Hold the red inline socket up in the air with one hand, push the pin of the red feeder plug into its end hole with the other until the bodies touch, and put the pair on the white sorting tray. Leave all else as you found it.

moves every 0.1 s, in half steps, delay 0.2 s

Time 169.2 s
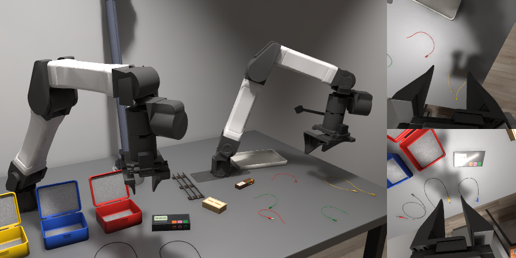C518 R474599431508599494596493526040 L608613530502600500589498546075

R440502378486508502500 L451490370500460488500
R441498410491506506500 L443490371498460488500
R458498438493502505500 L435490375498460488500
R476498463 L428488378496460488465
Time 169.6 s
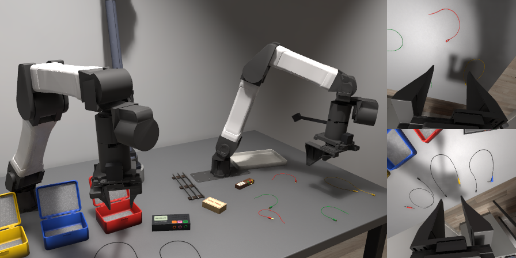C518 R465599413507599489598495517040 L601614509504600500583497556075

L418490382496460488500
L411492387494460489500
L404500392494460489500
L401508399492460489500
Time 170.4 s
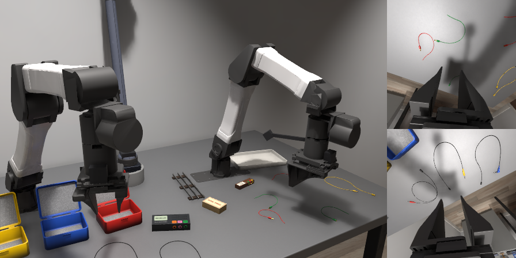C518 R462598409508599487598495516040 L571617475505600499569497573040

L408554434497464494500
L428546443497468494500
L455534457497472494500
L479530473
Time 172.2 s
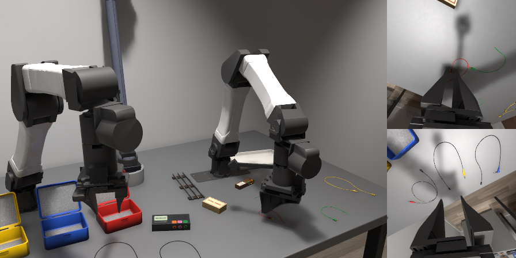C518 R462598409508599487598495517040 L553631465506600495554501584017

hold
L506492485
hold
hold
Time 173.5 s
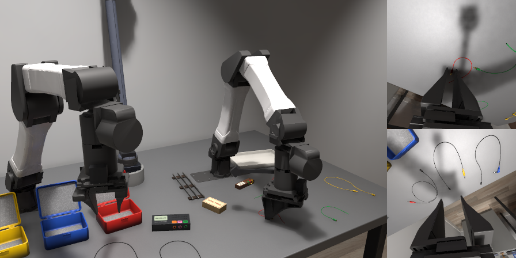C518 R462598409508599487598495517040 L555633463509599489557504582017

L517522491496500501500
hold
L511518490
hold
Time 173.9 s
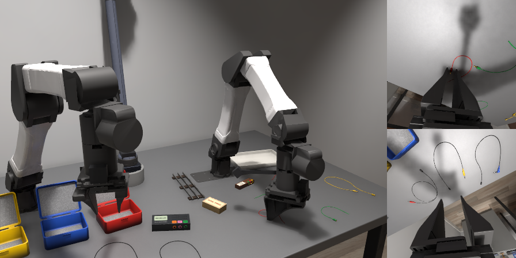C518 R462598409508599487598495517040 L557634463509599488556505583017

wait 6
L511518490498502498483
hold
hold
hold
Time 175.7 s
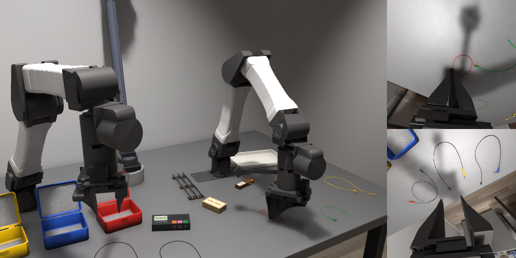C518 R462598409508599487598495517040 L557631462509599488556505583004

L459374521500544502500
L450402526507568503500
L446424531511584502500
L448436529510594500500
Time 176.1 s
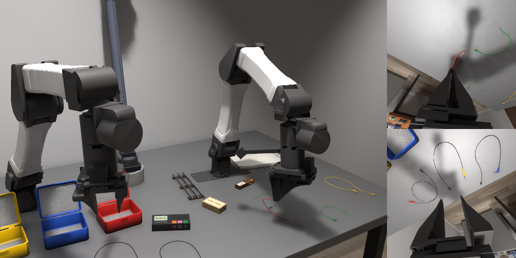C518 R462598409508599487598495517040 L556614460511598483563507577004

L450438526508598499500
L451438522506600497500
L453438520504600497500
L454440516502600498500
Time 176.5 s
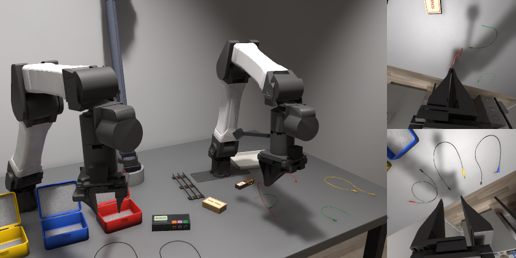C518 R462598409508599487598495517040 L550607462505599486588502548004

L458446515502600498500
L459452513500600498500
L459456513500600498500
L459460509498600500500
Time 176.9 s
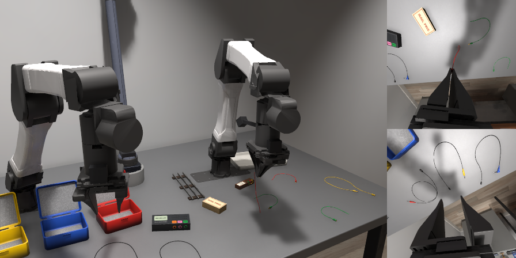C518 R462598409508599487598495517040 L543602463501599488600499505004

L459466507498600500500
L459476509500600502500
L457484511500602502500
L457488509500602502500
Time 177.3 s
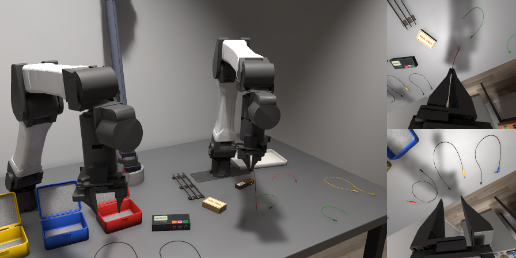C518 R462598409508599487598495517040 L538600464498600490593498462004

L455490511500602502500
L453496512502600502500
L454500516503600504500
L450502514503600504500
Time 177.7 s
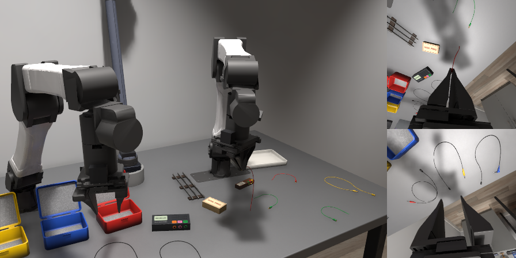C518 R462598409508599487598495517040 L532599463495600492567497426004

L448502515501600504500
L445502511501600504500
L442504507499600504500
L442504503495600507500
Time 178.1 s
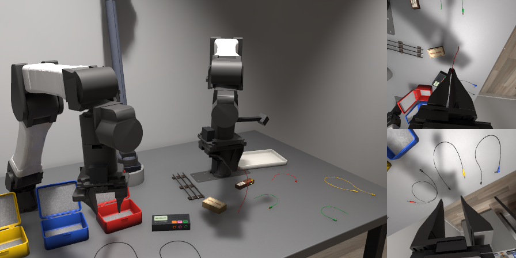C518 R462598409508599487598495517040 L525600463493600495529498404004

L439506502493600507500
L437508498491602508500
L433512499491602508500
L433516499491602508500
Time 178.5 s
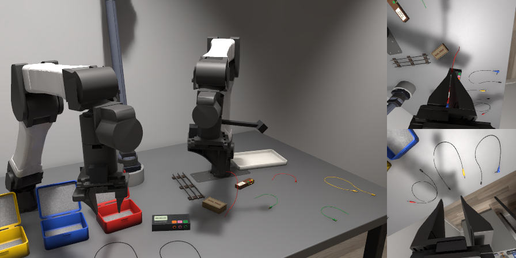C518 R462598409508599487598495517040 L517601463491600498485497401004

L430530507491588508500
L424548518
L420564529
L419576535493520509500
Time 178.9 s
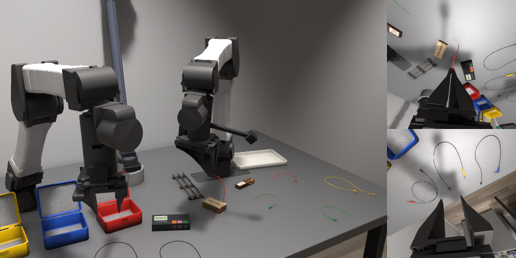C518 R462598409508599487598495517040 L509604464490599502445497416004

L421588535493508507500
L425596534493498505500
L434598529492494503500
L445594521492490499500
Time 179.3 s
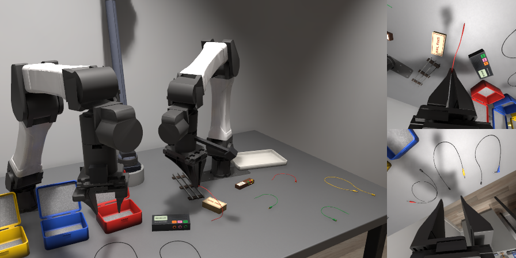C518 R462598409508599487598495517040 L499617472492599506433499426004

L459584511
L470570503
L480554499
L485542496
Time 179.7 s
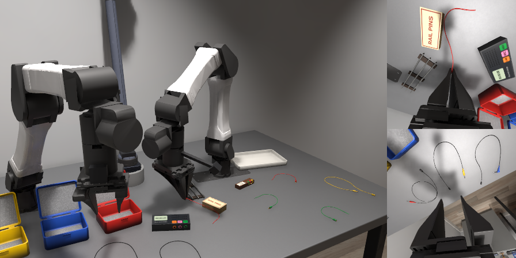C518 R462598409508599487598495517040 L491630478492600506433499425004

L491534495
L495528497495496497500
hold
hold
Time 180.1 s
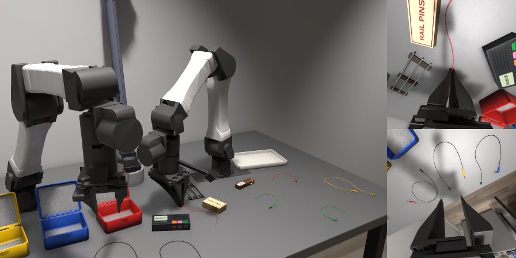C518 R462598409508599487598495517040 L489633478492600504435497424004

hold
hold
L497504496498500500500
L497486496496500503511
L497482496
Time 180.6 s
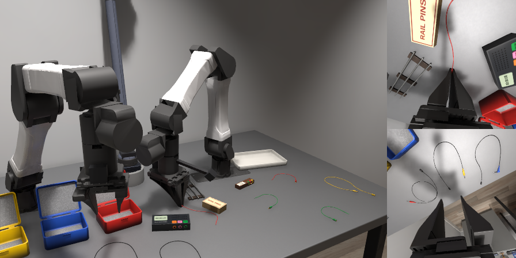C518 R462598409508599487598495517040 L489633478492600503436497423004

hold
hold
L490480489
L490462489493500507500
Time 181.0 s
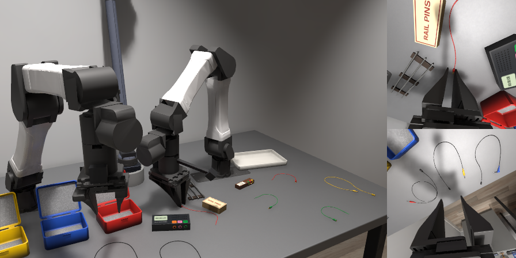C518 R462598409508599487598495517040 L490633479493600504436499423015

L490438489
L502408488
L516390489493492505500
L539400494496470501500
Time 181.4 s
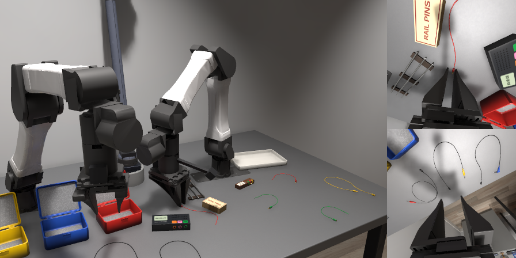C518 R462598409508599487598495517040 L490630479492600503436498423015

L561426500499442496500
L578452504505420493500
L588468506505406493500
L589468502503400495500
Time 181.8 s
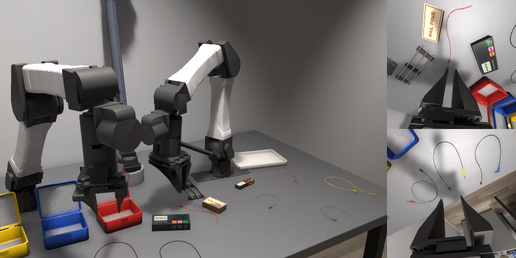C518 R462598409508599487598495517040 L493618476489599498447493416015

L588464496499398496500
L584462495497398496500
R498508498501496506500 L582462493497400496500
R513512516501492504500 L583466497497400496500
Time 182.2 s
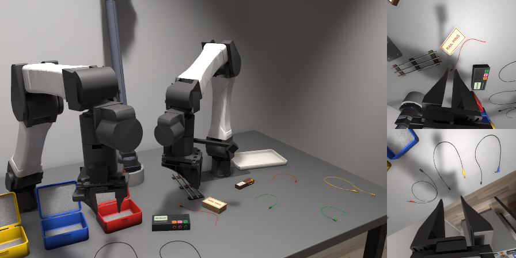C518 R462598409508599487598495517040 L505617476492600499488498401015

R532518537500486502500 L581470501497400496500
R557538564503478504500 L578476506501400494500
R577558591505470505500 L572482509503400493500
R589548611505466505500 L569488511505400493500
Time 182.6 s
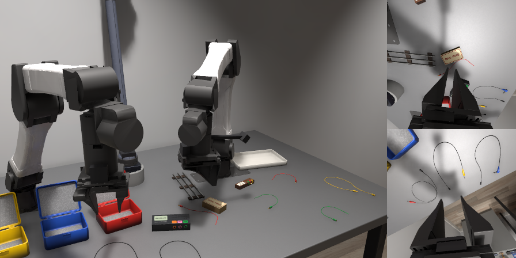C518 R464598411508599487598495519040 L517614475494600497533499406015

R588530621503464506500 L567494513507400493500
R581510627503464504500 L565498516509400494500
R572496630501464504500 L564498518509400494500
R556478633500464500500 L562496518507400495500
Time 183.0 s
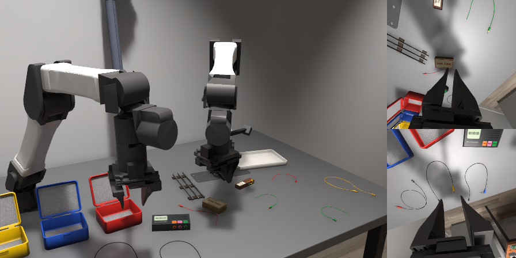C518 R476602428508599491592496538040 L528613476496600496571500430015

R540474637498464498500 L558494519505400495500
R522508638502466510500 L555494526503402495500
R512542636503466518500 L552494532503402495500
R505560621500470514500 L548494537503400493500
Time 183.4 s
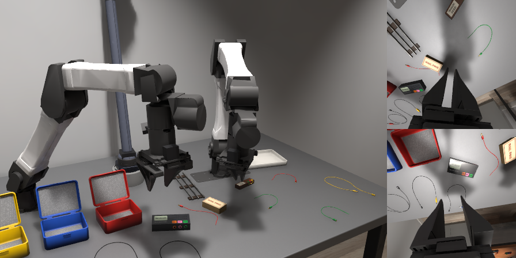C518 R486601449511599493582495557040 L537614479498600497595501469015

R503578605497472509500 L547492537501400494500
R504596590494476503500 L545494537501400494500
R515598579495480495500 L545494539501400494500
R520594564495484493500 L545496539501400496500
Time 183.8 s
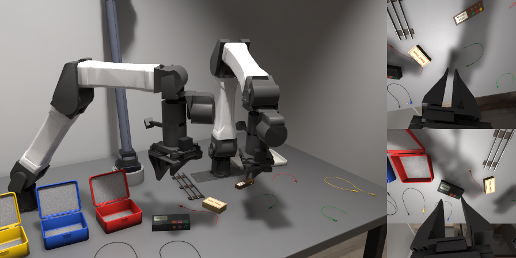C518 R487609468504600496570500571040 L545613482500600497599500514015

R522588547495488493500 L547498539501400496500
R523566527495494493500 L548500535499400494500
L549500529497400492500
L551500524497402492500
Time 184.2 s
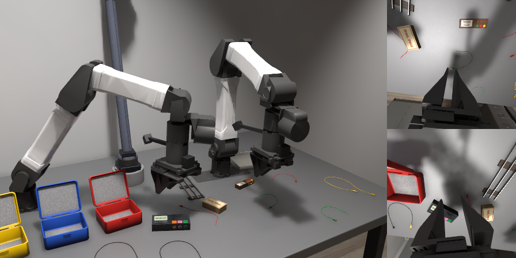C518 R486622479502600496562502578040 L553613486502600497582500557015

L554500520494402491500
L554502524494400491500
L553504526496400490500
R498526498 L554508532497400492500
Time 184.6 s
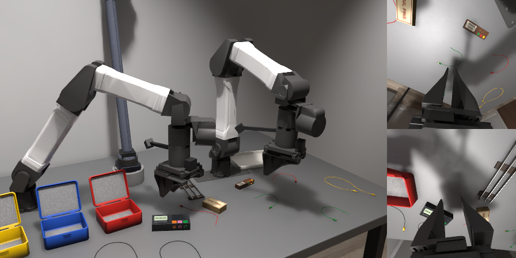C518 R488624480506600496562500579040 L560613490504600497549500587015

L552510536497400492500
L553512542496400490500
L554514544498400490525
L554516546498400490500
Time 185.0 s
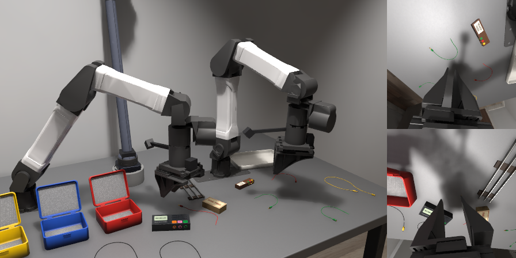C518 R489624480506600496562500579040 L568614494506600499506500600015

L556516548498400488500
L557520550498400488500
L555522552498400488500
L553530554501400492500
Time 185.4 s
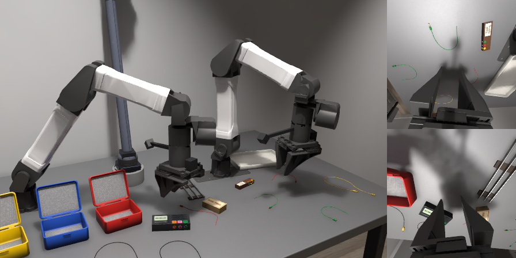C518 R489624480506600496562500579040 L575617502506600502461501592040

L551540555503402495500
L551540555504404497500
L551540553504406497500
L546536547504418497500
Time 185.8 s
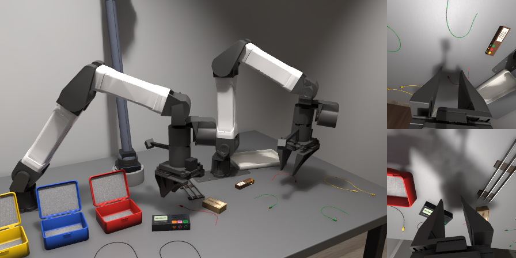C518 R489624480506600496562500579040 L581620510506600504425502566040

L537532539504434497500
L527526526504454497500
L517520518
hold
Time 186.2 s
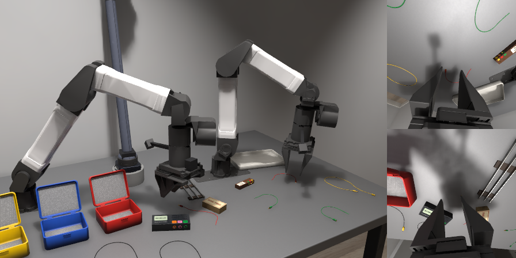C518 R489624480506600496562500579040 L587623516505600506406502535040

hold
hold
hold
L502516510
